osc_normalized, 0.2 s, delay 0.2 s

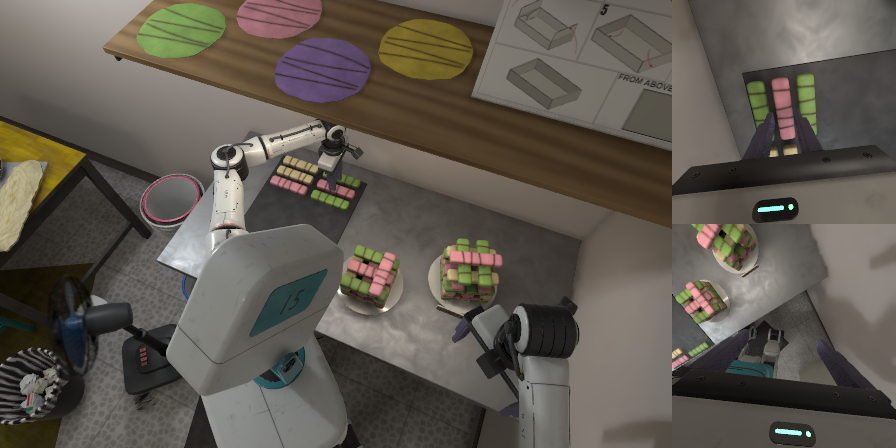R 384 -180 412, 0 0 -100, 0 -100 0, 128. L 446 542 61, 0 0 -100, -78 -63 0, 36. Base. Camera 111 -200 1175, 20 46 -86, 89 -45 -3

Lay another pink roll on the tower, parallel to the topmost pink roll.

[0.000, 0.000, 0.000, 0.000, 0.000, 0.000, -1.00, 0.000, -0.001, -0.115, 0.000, 0.001, -0.014, 0.44, 0.000, 0.000, 0.000]
